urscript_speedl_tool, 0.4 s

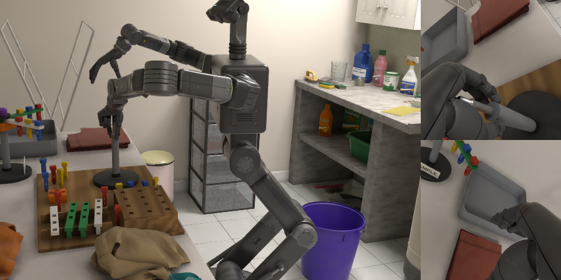R -422 416 2067, 0 100 0, -99 0 -12, 96, tips 15 -12 123, 21 106 124, 4 106 125, -13 107 122, -28 104 102. L -329 549 1730, 0 100 0, 50 -1 -86, 18, tips 15 -30 124, 24 -63 125, 6 -62 125, -10 -42 57, -22 -41 51. Base. Camera 1542, 1 30 95, 100 -4 0

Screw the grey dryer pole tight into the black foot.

speedl(in_tool([0.002, 0.000, 0.000, 0.00, 0.00, 0.00]), a=5) # right
rq_move(0) # right
set_thumb([0.000, 0.000, 0.000]) # right
set_index([0.000, 0.000, 0.000]) # right
set_middle([0.000, 0.000, 0.000]) # right
set_ring([0.000, 0.000, 0.000]) # right
set_little([0.000, 0.000, 0.000]) # right
speedl(in_tool([-0.001, 0.002, 0.002, -0.01, 0.01, 1.55]), a=5) # left
rq_move(245) # left
set_thumb([0.000, 0.000, 0.000]) # left
set_index([0.000, 0.000, 0.000]) # left
set_middle([0.000, 0.000, 0.000]) # left
set_ring([0.000, 0.000, 0.000]) # left
set_little([0.000, 0.000, 0.000]) # left
set_base([0.000, 0.000, 0.000])
